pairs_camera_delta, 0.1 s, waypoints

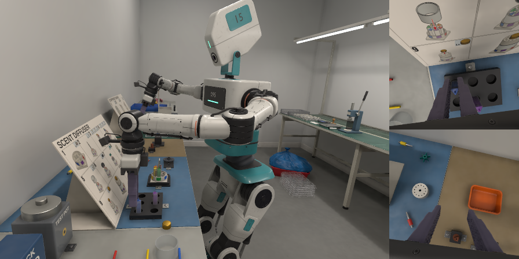R -319 -40 1251, -42 90 15, -18 -24 95, 60. L -194 226 711, -5 97 24, -10 -24 96, 16. Base. Camera 449, 5 -97 -24

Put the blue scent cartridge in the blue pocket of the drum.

R: position x=+0 y=+0 z=-1 rotation rx=-0.2 ry=+0.3 rz=-0.3 | L: position x=+0 y=-2 z=-1 rotation rx=+0.1 ry=-0.6 rz=-0.1 grip=-16 | base forward=+0 left=+0 turn_left=+0.0
